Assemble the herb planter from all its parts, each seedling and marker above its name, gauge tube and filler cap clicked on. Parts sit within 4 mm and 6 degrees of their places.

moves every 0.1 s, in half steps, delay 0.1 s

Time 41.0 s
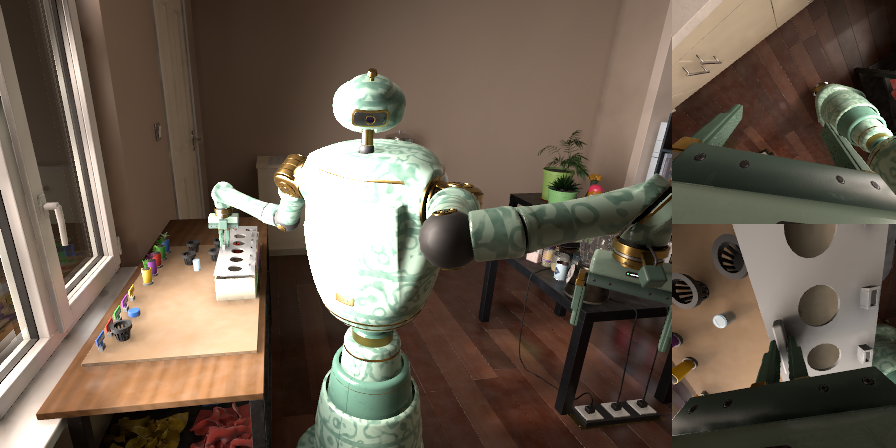C520 R396662634496600501599504516012e462620603 L619597393501600500420501560110e548558400

R508500494
R508498494
R508502494
R506508494499498496500
R502512494498498493500e489504494
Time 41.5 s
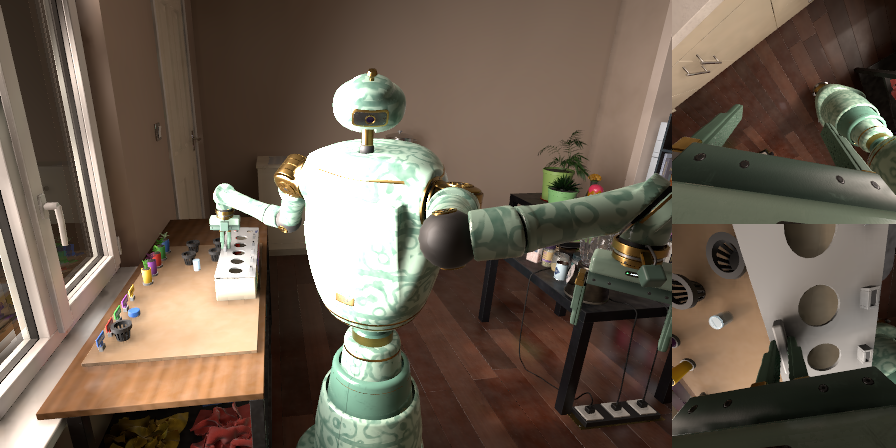C520 R397663634496600502599504515012e464621603 L619597394501600500420501560110e548558400

R499514497498500493500
R496514499499500491500
hold
hold
hold
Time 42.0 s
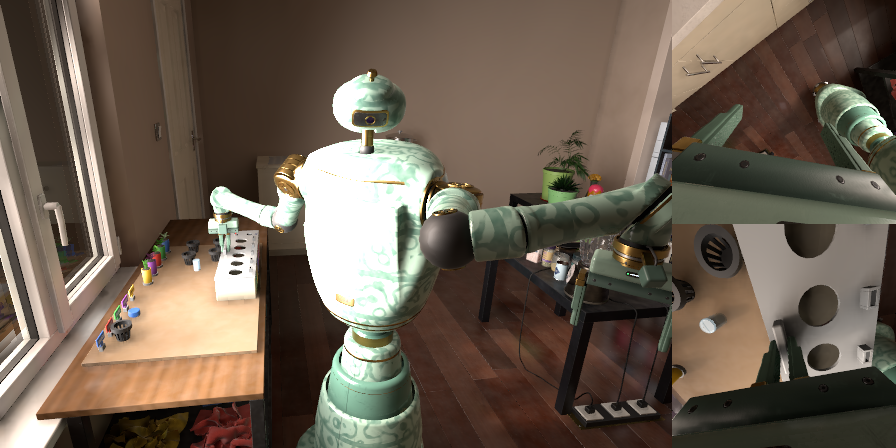C520 R397666634501600500599499515012e460621602 L619597393501600500420501560110e548559400

R501502498500500500522
hold
hold
hold
hold
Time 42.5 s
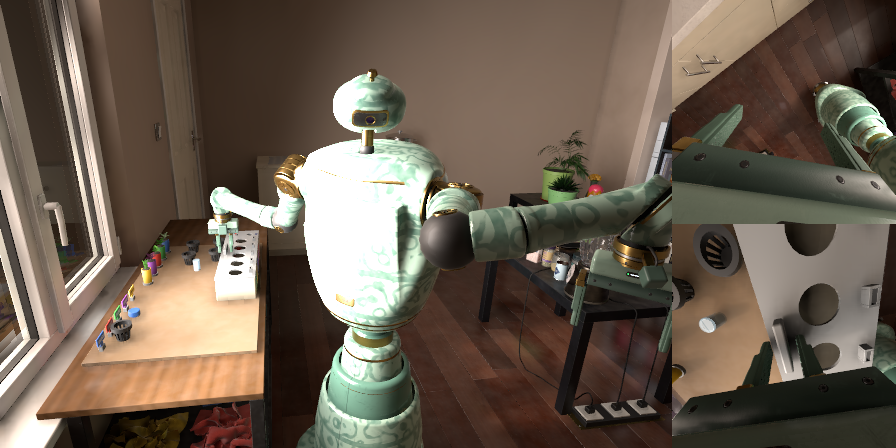C520 R397667633501600500599499515034e460621602 L619597393501600500420501560110e548559400

hold
R500472500
R499446496500498500500
R489438475500488500500
R476442450500478500500e498468525
R466458425498470499500e494466523
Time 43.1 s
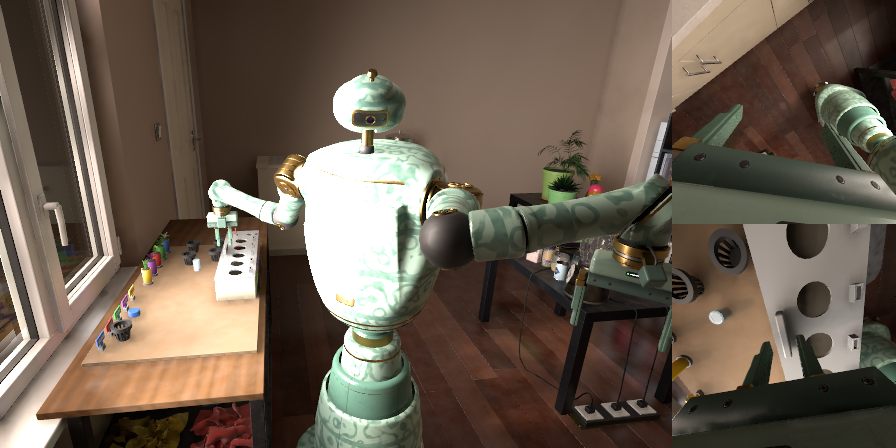C520 R396658631501600501598499519034e461618605 L619597393501600500420501560110e548559400

R460480411498466499500e482480511
R456492403498464499500e472494497
R457500401498464499510e464502488
R457504401497464501500e459506482
R457508401497462501519e455506477
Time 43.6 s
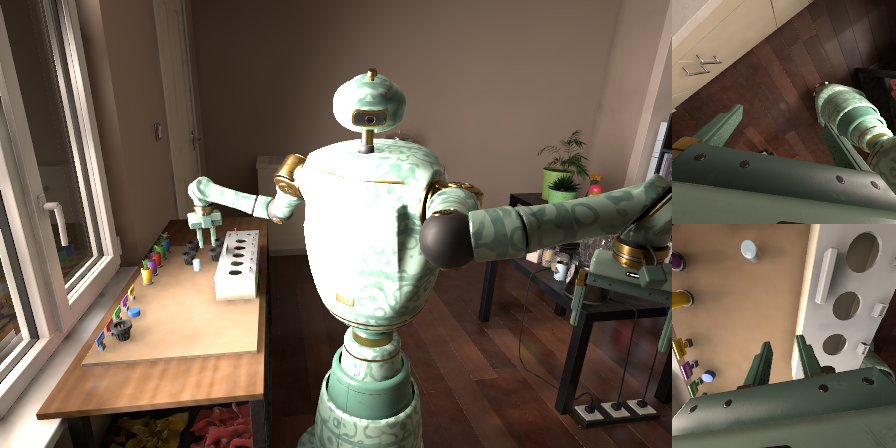C520 R385652608501600501588499548034e455614606 L619597393501600500420501560110e548559400

R455510401500462500500e450506473
R456512403500464500527e447506468
R456514403497464501500e449508464
R456514405497464501509e448506460
R456516405497464501500e447506455
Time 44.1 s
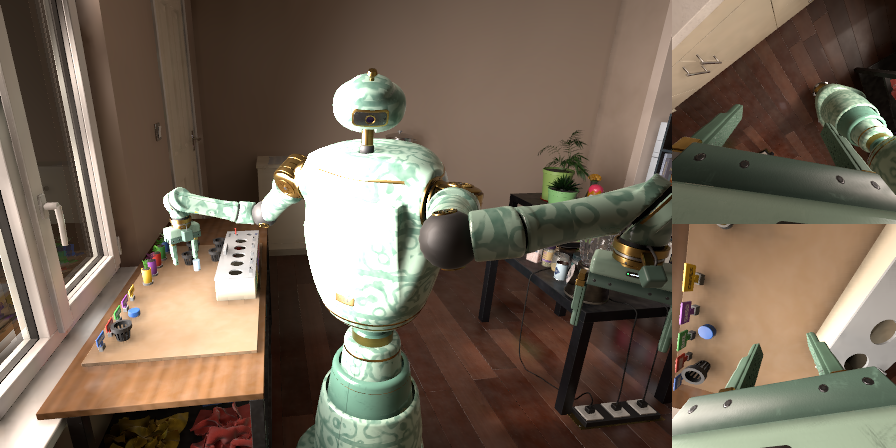C520 R374655581501600501566499575062e442615598 L619597393501600500420501560110e548558400

R457518406497464501505e447506451
R457520406499464502500e449506445
R456520405499462502500e449504439
R457520406497464501500e451504431
R457522406497464501500e454504424
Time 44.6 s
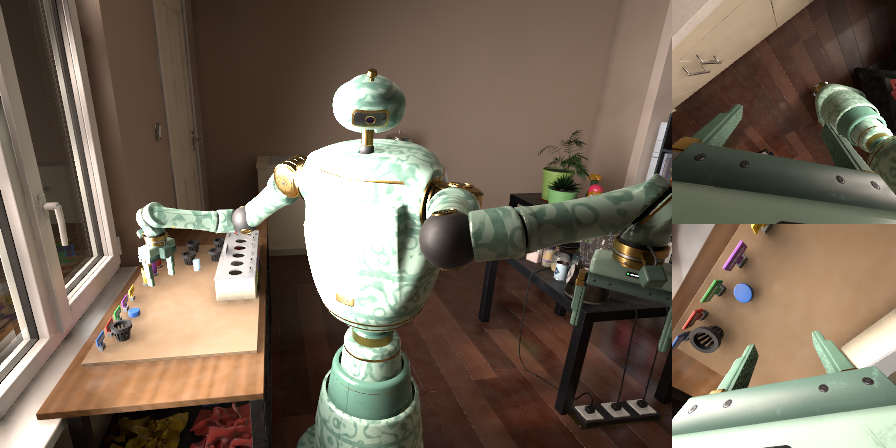C520 R362660555501600501536499593076e427616584 L619597393501600500420501560110e548559400

R456524403499462502500e456504416
R456524403499464502500e460500411
R457526406497464501500e464494406
R460528411497464501500
R468526426499470502500
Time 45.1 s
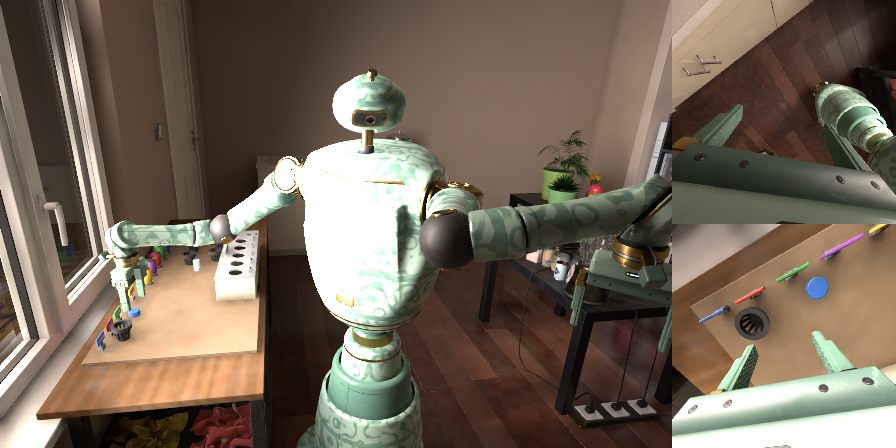C520 R351667529501600500502500600076e415616561 L619597393501600500420501560110e548558400

R476522444499478502500
R487514470499488502500
hold
hold
hold
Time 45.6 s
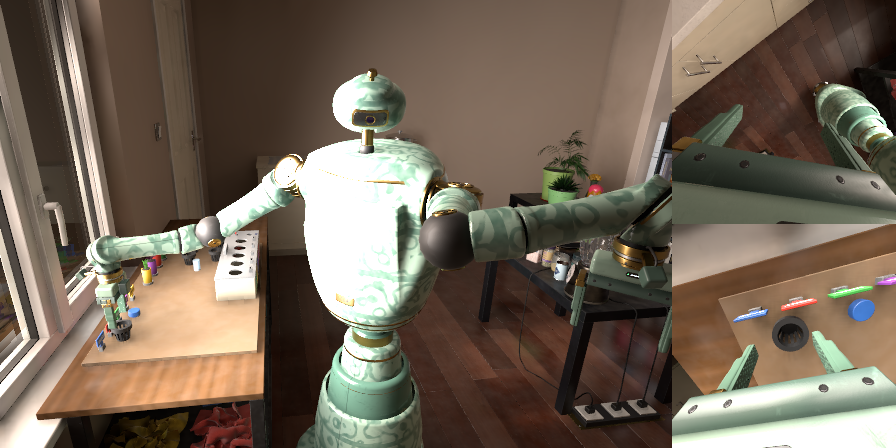C520 R345672517500600500485500599076e411612547 L619597393501600500420501560110e548559400

R499520508
R499540516499500502492
R499542515
R500530506
R500516500
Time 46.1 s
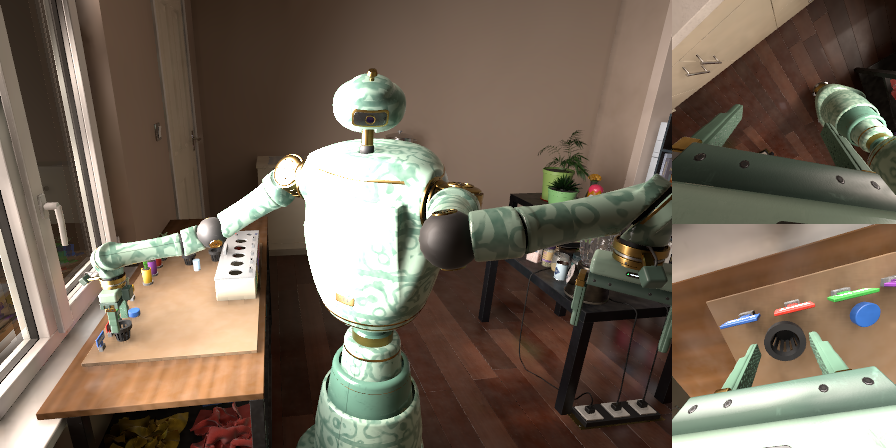C520 R345678519500600500485500599068e412613547 L619597393501600500420501560110e548558400

hold
hold
R501498503500500500485
hold
R500498500
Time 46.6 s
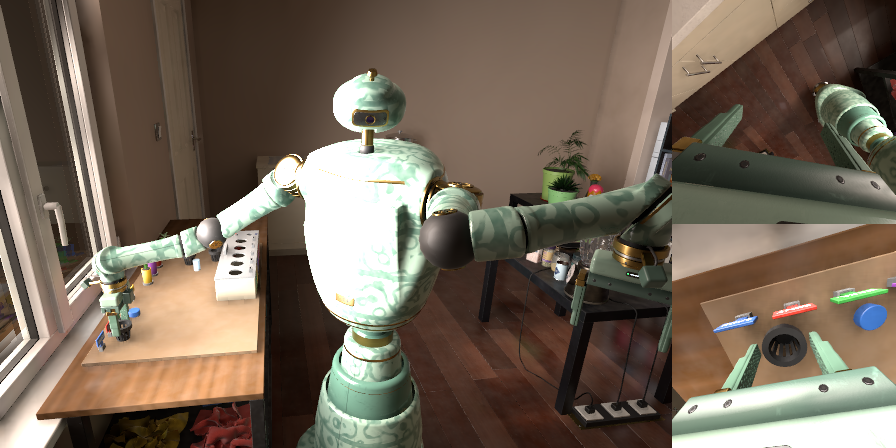C520 R345681519499600500485500599063e412613546 L619597393501600500420501560110e548558400

hold
hold
R500500500500500500496
hold
hold
R502482501
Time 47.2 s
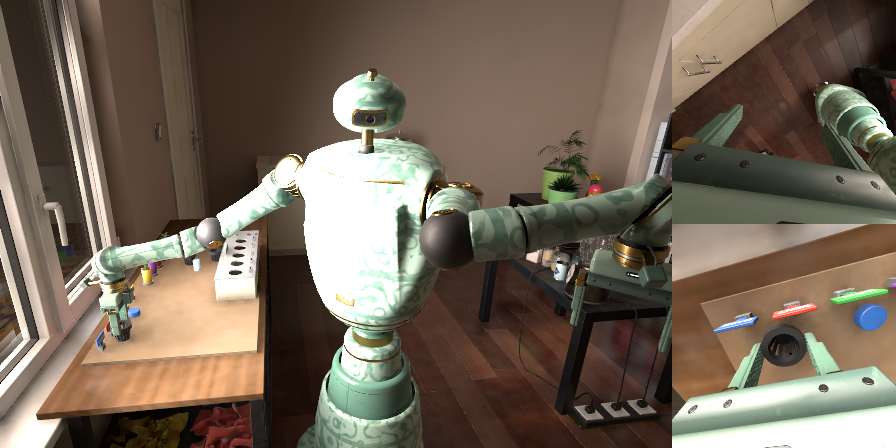C520 R345681519499600500485500599057e411613546 L619597393501600500420501560110e548558400

R505462504
R519450519
R538444538
R556450552499500497500
R566458562
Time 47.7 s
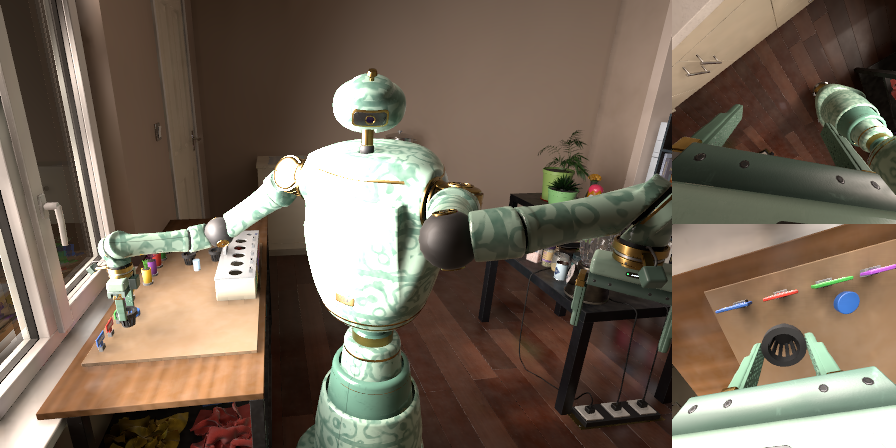C520 R351669524498600500485500599057e415616556 L619597393501600500420501560110e548558400

R571468566
R571472566
R572474568e549494588
R572478568e554496579
R574480569e560496573
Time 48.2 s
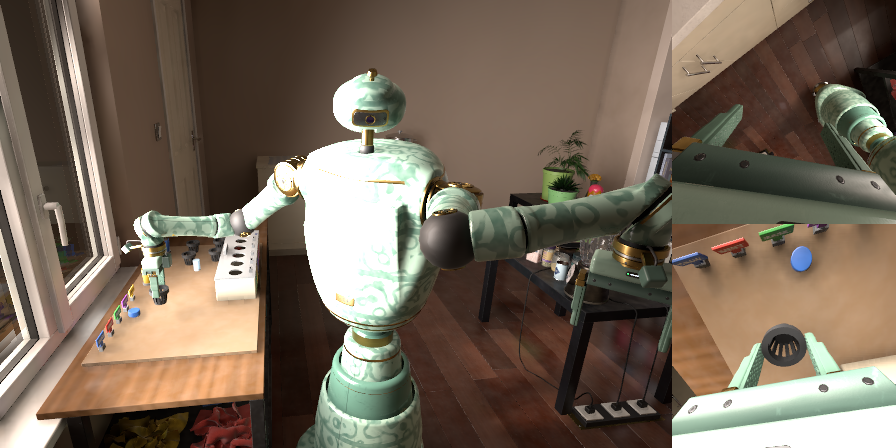C520 R369661543499600499485501599057e427617582 L619597393501600500420501560110e548558400

R572482568e565494566
R574482569e571494559
R574484569e575494552
R574486571e579494547
R574488571e583494542
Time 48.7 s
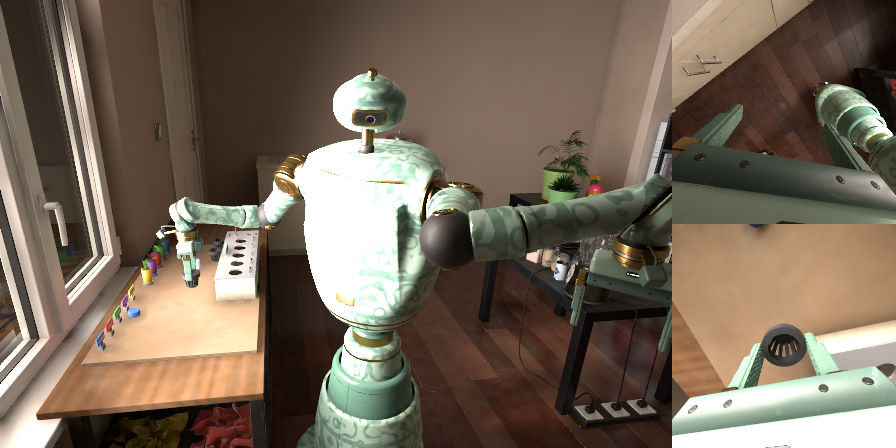C520 R389656561499600499485501599057e446617600 L619597393501600500420501560110e548558400

R574488571e587494535
R574488571e590494526
R575492571e594496516
R572494568e592498507
R560500556501502498500e574500499
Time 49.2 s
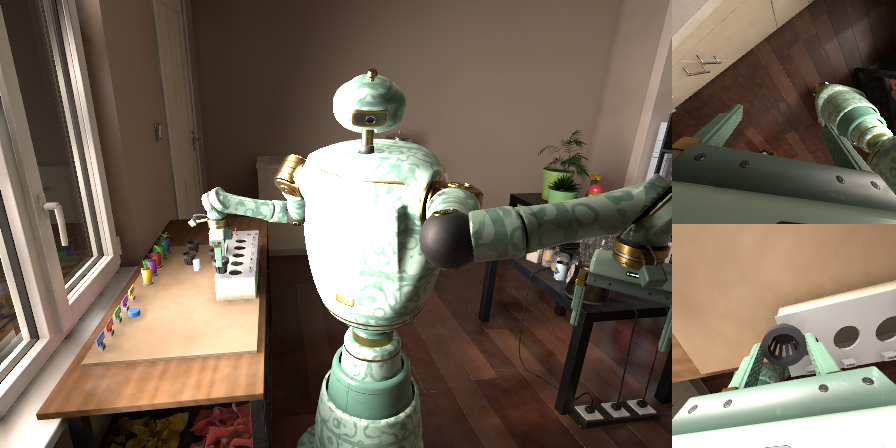C520 R409653580499600499486500599057e471616608 L619597393501600500420501560110e548559400

R545504542e557502494
R524504523501500498500e529502495
R508502509
hold
R500500500
